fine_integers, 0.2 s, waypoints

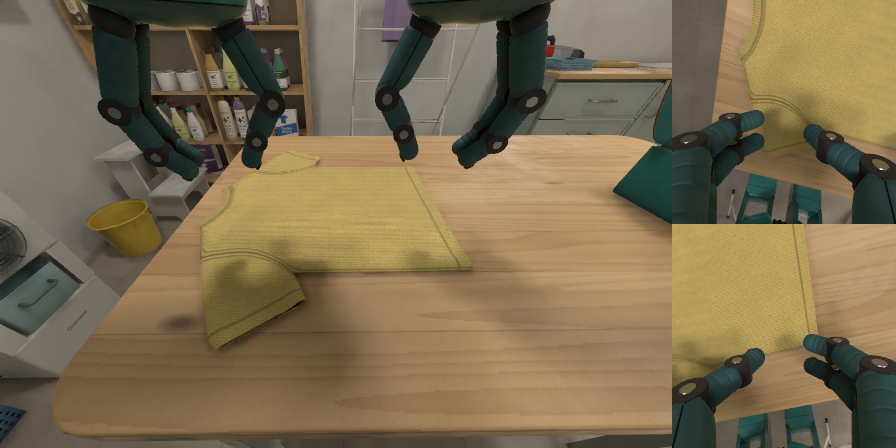R 402 -97 130, 6 -5 -100, -13 -99 4, 34, tips 0 -26 145, 12 25 146, -12 25 146. L 386 104 128, 5 5 -100, 23 -97 -4, 34, tips 0 26 145, 12 -25 147, -12 -25 147. Base. Head 0 40. Camera 193 0 209, 77 0 -64, 0 -100 0
40225,-9658,13040,30874,-2070,909,3395,0,-2594,14527,1152,2495,14635,-1152,2527,14616,38598,10394,12822,-30782,-3571,-791,3431,0,2623,14534,1152,-2517,14655,-1151,-2520,14651,0,0,0,1,6979

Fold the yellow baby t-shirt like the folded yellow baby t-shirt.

39821,-10245,11839,30903,-3439,863,3420,0,-2608,14526,1152,2506,14629,-1152,2538,14610,37401,10391,11622,-30515,-5727,-864,3416,0,2653,14575,1152,-2507,14661,-1152,-2592,14692,-1,-5,1,1,6972
